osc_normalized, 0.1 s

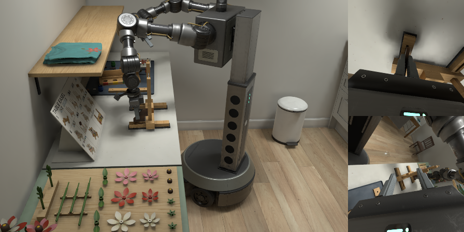R 430 158 1088, -80 44 -41, -16 49 86, 56. L 248 612 850, -9 -6 -99, 53 -85 0, 7. Base. Camera -591 1862 1734, 39 -77 -51, -89 -45 1

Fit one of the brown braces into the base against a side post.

[0.000, 0.000, 0.000, 0.000, 0.000, 0.000, -0.02, -0.003, 0.001, -0.014, 0.007, -0.001, 0.000, 1.00, 0.000, 0.000, 0.000]
